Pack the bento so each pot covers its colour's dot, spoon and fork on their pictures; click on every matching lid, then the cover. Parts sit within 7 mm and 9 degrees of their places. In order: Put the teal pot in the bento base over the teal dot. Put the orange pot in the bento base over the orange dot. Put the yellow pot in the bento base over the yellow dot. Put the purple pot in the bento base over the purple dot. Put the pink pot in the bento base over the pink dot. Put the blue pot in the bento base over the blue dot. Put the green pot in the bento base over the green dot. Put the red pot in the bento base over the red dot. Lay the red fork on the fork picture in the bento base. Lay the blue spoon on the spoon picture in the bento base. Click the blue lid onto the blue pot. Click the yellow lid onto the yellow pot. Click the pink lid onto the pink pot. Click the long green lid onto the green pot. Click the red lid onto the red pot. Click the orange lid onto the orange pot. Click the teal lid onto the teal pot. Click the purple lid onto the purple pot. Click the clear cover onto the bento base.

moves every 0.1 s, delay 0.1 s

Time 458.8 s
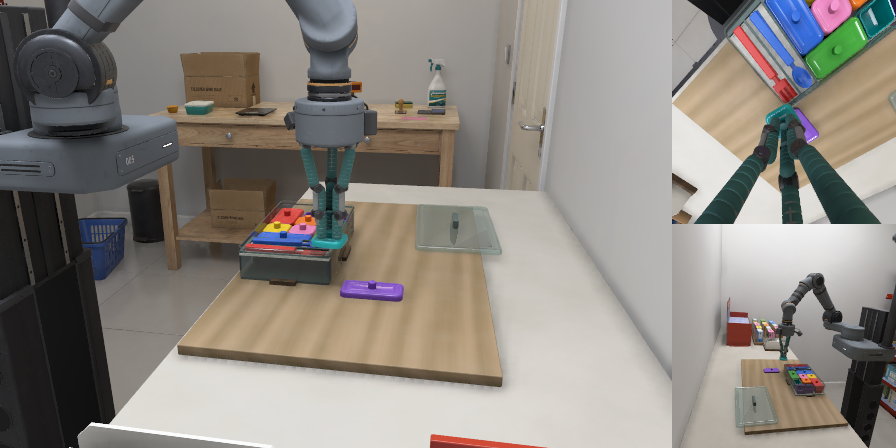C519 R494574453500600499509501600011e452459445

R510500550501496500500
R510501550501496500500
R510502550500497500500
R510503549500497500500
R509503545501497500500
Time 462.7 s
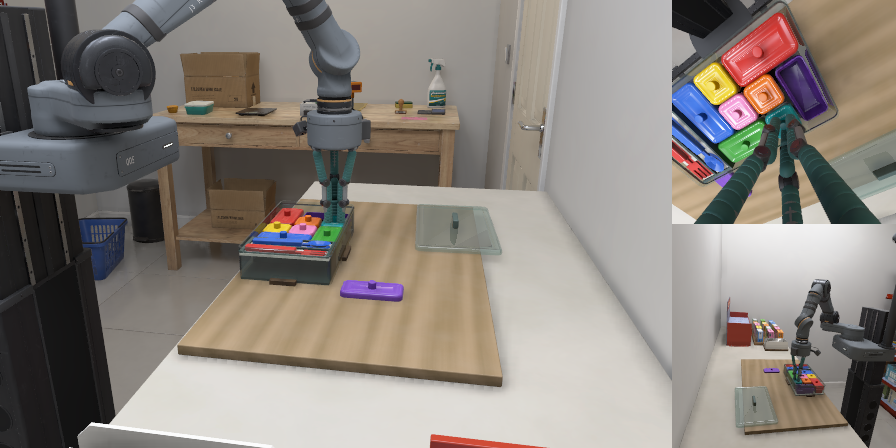C519 R494585503501600501497499600011e462469479

R499509499
R500505499
R500501499
R500500499
R500500499500501500500
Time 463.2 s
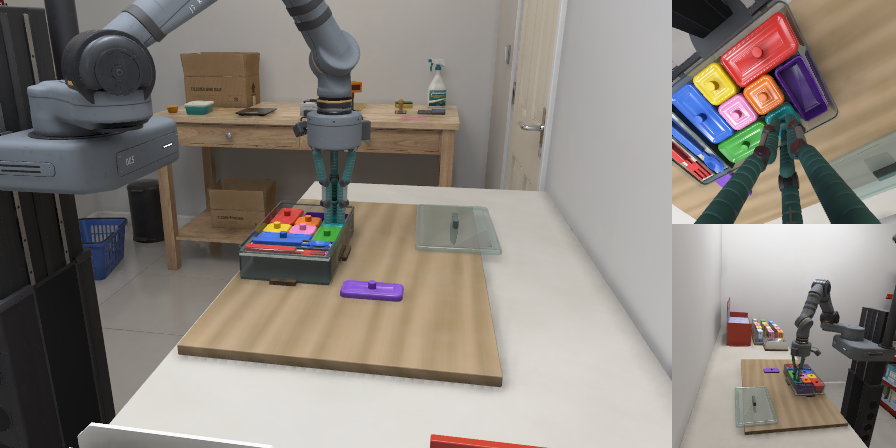C519 R494586503500600501497499600011e462469479

hold
hold
hold
R500499500500500500510
R500498500500500500506
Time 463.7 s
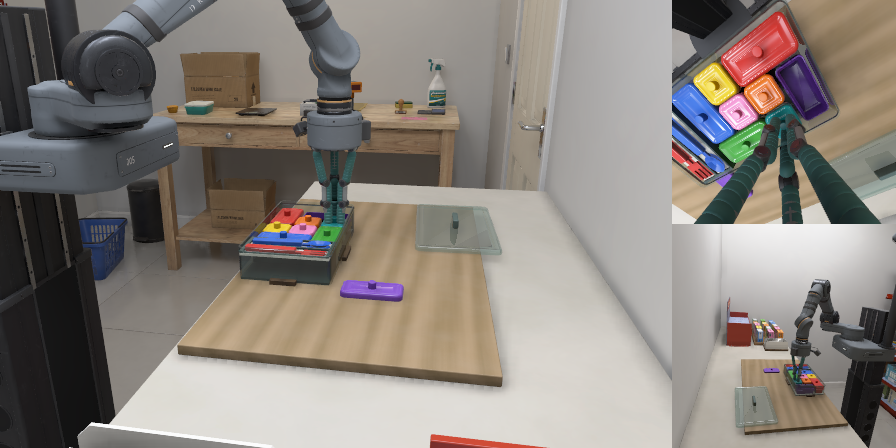C519 R494585502500600501498499600013e462468479

hold
hold
R500499500
R500490498500499500500
R501481494500498500505
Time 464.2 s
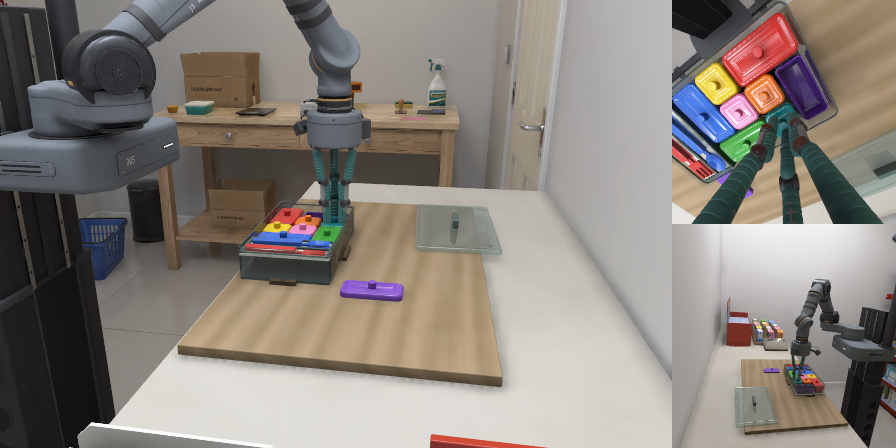C519 R494583502500600501498499600018e461467478

R506480479500495500500
R510486463500493500500
R512493454500493500500
R512498452500493500500
R512501452499492500500
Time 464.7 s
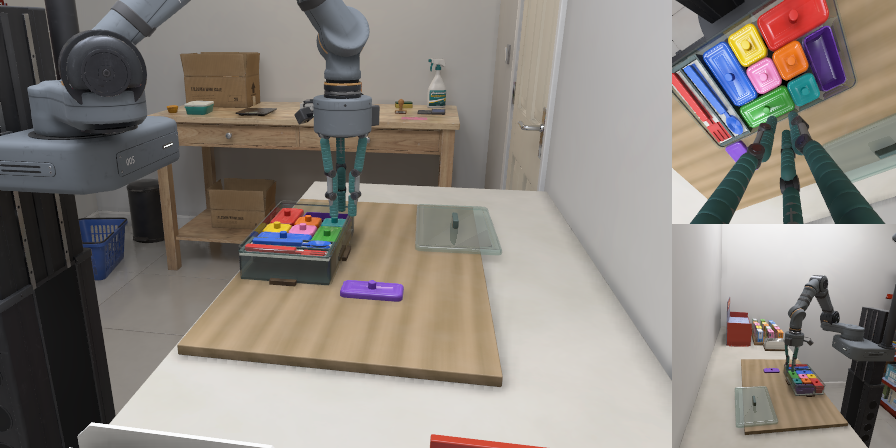C519 R500577483501600501486499599023e460463465

R512503452499492500500
R513506452500492500500
R513508452500492500500
R511509455499492500500
R510510460499493500500
